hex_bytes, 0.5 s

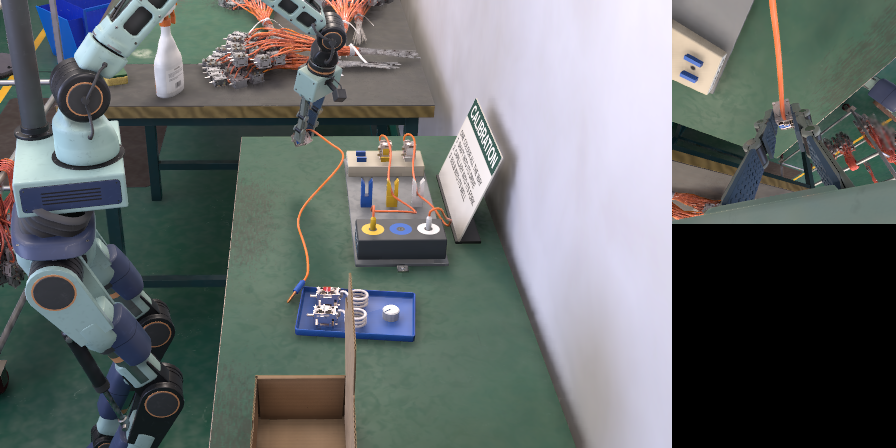R -59 945 2032, -21 95 22, -61 5 -79, 22. Base. Camera 1887, 1 51 86, 100 -2 0

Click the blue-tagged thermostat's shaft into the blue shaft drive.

8386606DA775B97532FFF800800800
